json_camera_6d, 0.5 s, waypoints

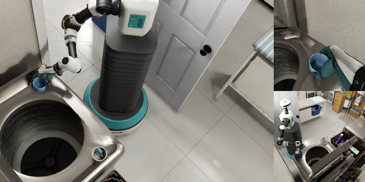R -565 -41 1788, -44 78 44, -90 -40 -19, 69, tips 15 6 125, 21 90 125, 4 89 125, -13 84 122, -27 86 109. Camera 1641, 17 -49 -86
{"arm": {"position": [-0.565, -0.041, 1.788], "rotation": [-0.028, 0.478, -0.878, -0.895, -0.402, -0.191], "gripper": 0.069, "thumb": [0.015, 0.006, 0.125], "index": [0.021, 0.090, 0.125], "middle": [0.004, 0.089, 0.125], "ring": [-0.013, 0.084, 0.122], "little": [-0.027, 0.086, 0.109]}}

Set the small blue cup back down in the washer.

{"arm": {"position": [-0.566, -0.039, 1.793], "rotation": [-0.030, 0.481, -0.876, -0.896, -0.402, -0.190], "gripper": 0.054, "thumb": [0.014, 0.026, 0.124], "index": [0.022, 0.080, 0.126], "middle": [0.004, 0.081, 0.125], "ring": [-0.013, 0.082, 0.121], "little": [-0.027, 0.087, 0.109]}}
